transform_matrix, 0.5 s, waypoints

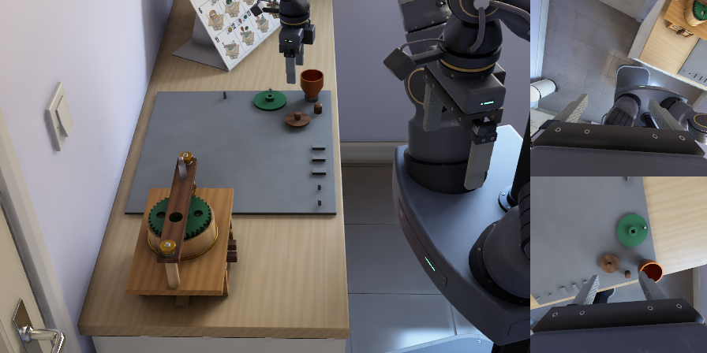R 248 -556 141, 0 1 -100, -49 -87 0, 72. L 267 219 493, 0 0 -100, 0 -100 0, 110. Base. Camera 653 864 1070, -17 -74 -65, -97 25 -4
right matrix: 0.874 -0.486 -0.005 0.248 -0.486 -0.874 0.008 -0.556 -0.008 -0.005 -1.000 0.141; gripper: 0.072
left matrix: 1.000 -0.001 -0.001 0.267 -0.001 -1.000 -0.001 0.219 -0.001 0.001 -1.000 0.493; gripper: 0.110
base: 0.000 0.000 0.000

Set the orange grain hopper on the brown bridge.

right matrix: 0.956 -0.294 -0.004 0.189 -0.294 -0.956 0.004 -0.614 -0.005 -0.003 -1.000 0.108
left matrix: 1.000 -0.001 -0.002 0.267 -0.001 -1.000 -0.001 0.218 -0.002 0.001 -1.000 0.493
